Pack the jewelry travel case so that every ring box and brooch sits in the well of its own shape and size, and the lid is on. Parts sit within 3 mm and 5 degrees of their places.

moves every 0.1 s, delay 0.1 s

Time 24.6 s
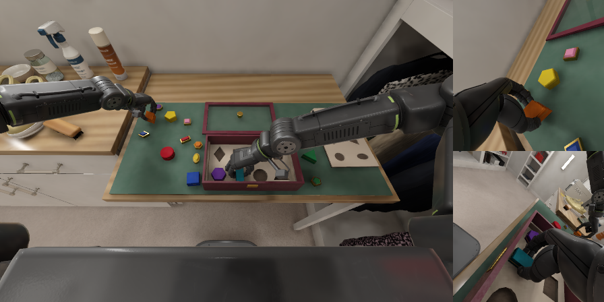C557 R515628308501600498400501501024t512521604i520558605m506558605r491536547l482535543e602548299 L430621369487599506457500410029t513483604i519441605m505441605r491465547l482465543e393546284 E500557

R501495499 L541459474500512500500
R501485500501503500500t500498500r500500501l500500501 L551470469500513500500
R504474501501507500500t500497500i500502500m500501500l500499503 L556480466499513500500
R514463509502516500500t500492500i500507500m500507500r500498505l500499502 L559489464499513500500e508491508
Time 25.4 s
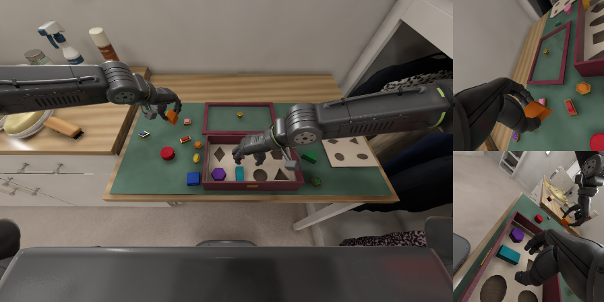C557 R525613315501600501405501531043t512511605i520568605m506567605r491534551l481534548e615541287 L463607350489599510433500426029t513483604i519441605m505441605r491465547l482465543e395540287 E500557

R564492546504540498500l501500501e528505464 L560500463499513499500
R565497547504540497500r500500502e521508471 L559502463499513499500
R566499548503539497500e515507478 L558503464500513499500
R566500548503539496500r500500502l500500501e509506486 L554509466500512499500
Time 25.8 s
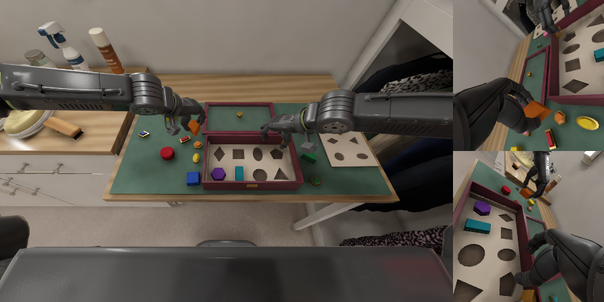C557 R546610331504600503429500570045t512511605i520568605m506568605r491534554l482534549e623543276 L483607338491599511423500437029t513483604i519441605m505441605r491465547l482465543e404539295 E500557

R565502547503539496500e504506494 L546517470500511500500
R562505545503538495500e500504501 L531528480
R557509542502536495500l500499500e496503508 L515536489
R547515535502532496500e493504513 L504536495
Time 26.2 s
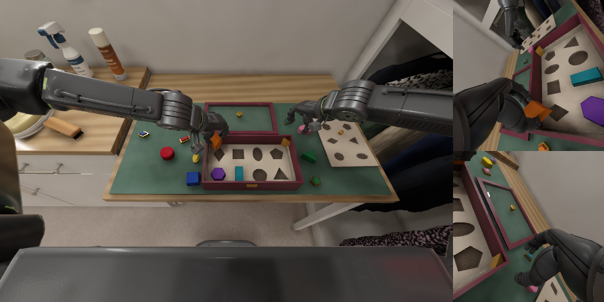C557 R568611347509600503466501594045t512511605i520568605m506568605r491534555l482534550e624545275 L498614329492599512416500446029t513483604i519441605m505441605r491465547l482465543e412544302 E500557

R536520528501526496500l501499500 L500529498500501499500
R523522518501520497500 L499519499t499488497i500505499m500506498r500499500l500499499
R513522509501514497500 L499511499
R506516503
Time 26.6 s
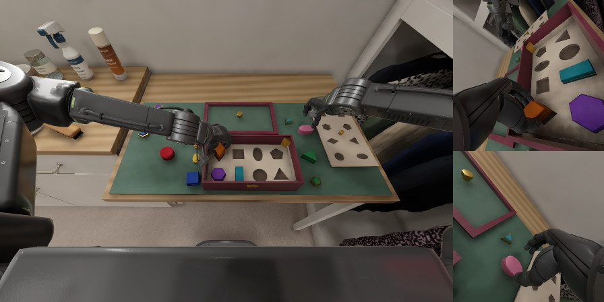C557 R580617356512599500496501600045t512511605i520568605m506568605r491534555l482533550e621547279 L499623329493599512416500446029t512482604i520441605m505441605r491464547l482465543e413550303 E500557

hold
hold
hold
Lt502488498
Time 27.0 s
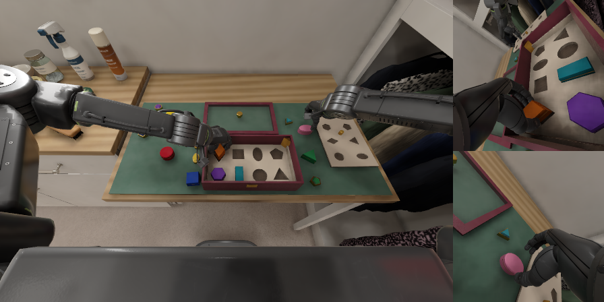C557 R581621357514599500500500600045t512511605i520568605m506568605r491534555l482532550e621548280 L499624329493599512415500447029t511482604i520441605m505441605r491464547l482464542e413551303 E500557

hold
hold
R499499499
R498499499 L498500499
hold
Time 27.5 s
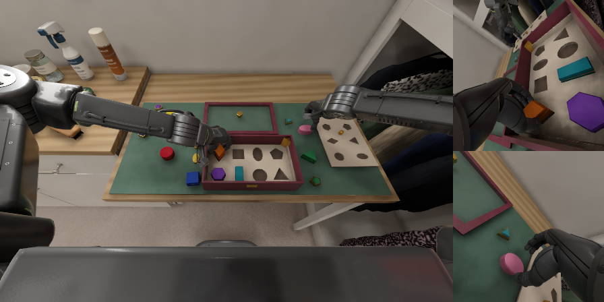C557 R581621357514599500500500600045t512511605i520568605m506568605r491534555l482532550e621548280 L498624329493599512415500447029t512482604i520441605m505441605r491464547l482464542e413551303 E500557

L498500499
hold
hold
R500508499 L500500500500500501500
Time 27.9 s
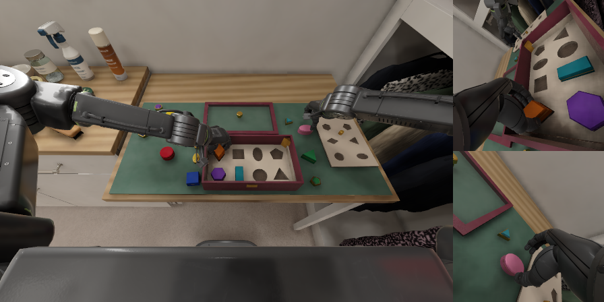C557 R581621357514599500500500600045t512511605i520568605m506568605r491534555l482532550e621548280 L498624329493599512415500447029t512482604i520441605m505441605r491464547l482464542e413551303 E500557

R500518499t500503500i500497500m500498500 L500502501
R500523499500501500500t500505500i500495500m500495500 L500503501
R500522499i500495500 L500505500
R499515498t500505500i500495500m500495500 L500507499
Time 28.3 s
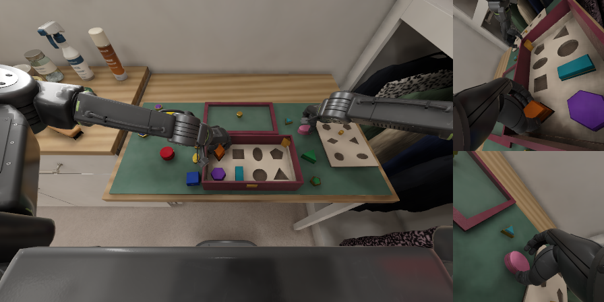C557 R581627357514599500501500600037t512515605i520564605m506564605r491534555l482532550e620551282 L498625329492599512416499447029t513482604i520441605m505441605r491464547l482464542e413551303 E500557

R499508498t500504500i500495500m500495500 L499508498
Rt500504500i500495500 L499506498
Rt500501500i500499500m499500500
Rt501504499i500499499m500499499
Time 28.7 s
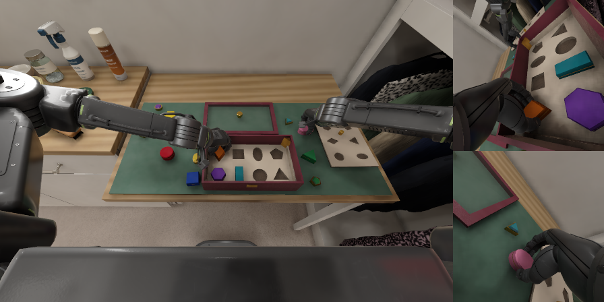C557 R581629357514599500501500600031t512517605i520560606m505561605r491534555l482532550e620552282 L498628329492599512415500447029t513482604i520441605m505441605r491464547l482464542e414553303 E500557

R500500499t501509498i499496499m500496499r500500498l500501499
Rt501512498i499494499m500494499l501500498
Rr500500498l501500498
R499494499500497500500i500494499m500494499r500500498l501500498 Lt500494499i500503499m500503499
R499484499500493500500r500500498l500500498 L500501499t501500500i500501500m500501500
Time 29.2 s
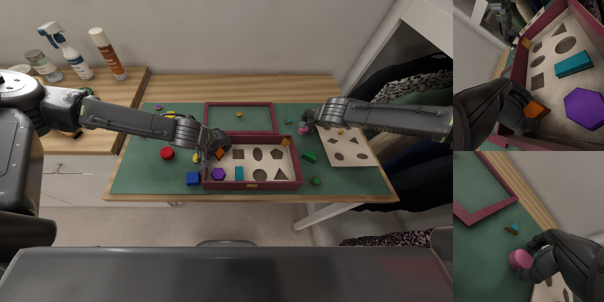C557 R581629357514599500500500600029t512519605i520560605m506560605r491534553l483533547e620552282 L498628329492599512415500447029t512483604i520441605m505441605r491464547l482464542e414553303 E500557

R495470496500485500500t501511497r500500498l500500498e506485490 Lt500501500i500499500m500499500
R489458493500475500500e511485482 L500500499t500501500i500498500m500498500
R479453486500466500500i499494499r500500498l500500498e512487479 L499498499t500501500i500497500m500497500
R467456479500461500500e509489483 Lt500502500i500497500m500497500
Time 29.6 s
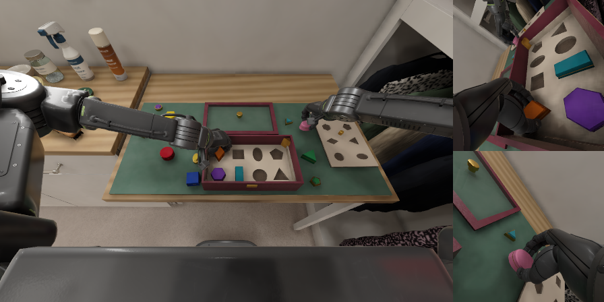C557 R578618355514599503475500597029t513519604i520559605m506560605r492534551l482533545e623547276 L498628329492599512415499447034t513485604i520439605m505439605r491464547l482464542e414553303 E500557

R457464474500458500500e506489488 L499489499t500505500i500495500m500494500r500500501l500500501
R449474470500457500500r500501498l500501499e500490498 L499475499t500510500i500490500m500489500l500501503
R446484468500457501500e497493504 L490459499499499500500t500509500i500489500m500489500r500502505l501502505
R446491468500458501500e494493509 L475448500498496499500r500501503l500501503
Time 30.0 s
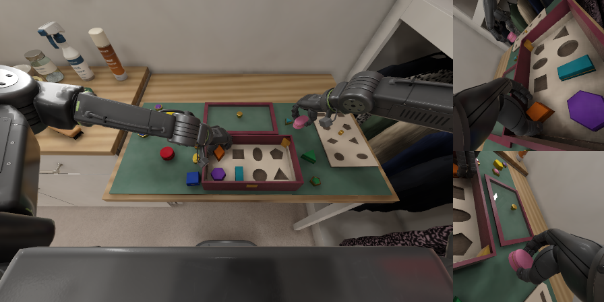C557 R562608346511599510433500574028t513519604i520559605m506560605r492534549l482534544e624544274 L498621329492599512416499446052t512493605i520429605m505428606r491465549l482466545e412548302 E500557

R446497467500459501500 L454451500496494497500r500502504l500501504
R444500466500458501500m499494498r500501499l500501499 L434464500495492496500t498505500r500501503l501501503e446477450
R443502466499458500500 L421480500495492496500e441491440
R444506467499458500500 L416495500495491496500r500500502l500500501e445504436
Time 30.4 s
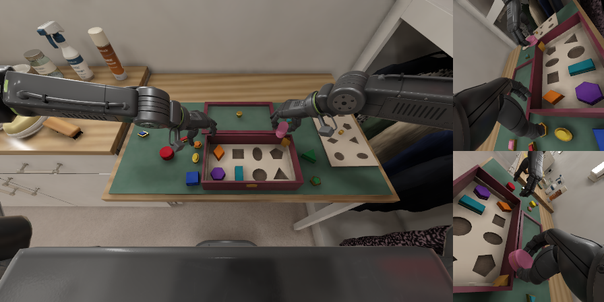C557 R544607336505599514406500534028t513518604i520559605m505560605r492535548l482535543e620542280 L479608330495600507420500440058t512496605i520426605m505425605r492467554l482467549e396539288 E500557

R454516473499465501500 L421509500495492496500l500500501e453520439
R470532482500476501500 L432523500496492497500t500499500r500500501
R485540490500487501500 L449532500496494498500
R495540495 L469534500497495499500
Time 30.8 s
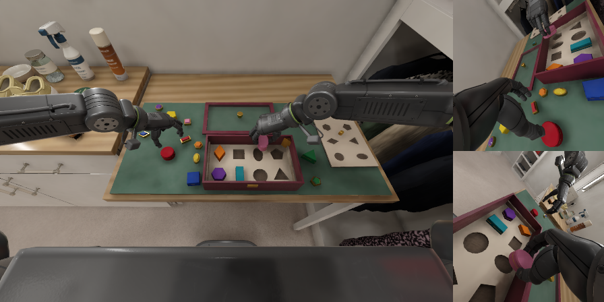C557 R533616329501599514400501502028t513518604i520559605m505560605r492535547l482535543e615547288 L456614330499600502426500433058t512496605i520426605m505425605r492467555l482467550e383547270 E500557

R500530498 L485527499498497499500
R501519498
L498506499500499500500
R500503498
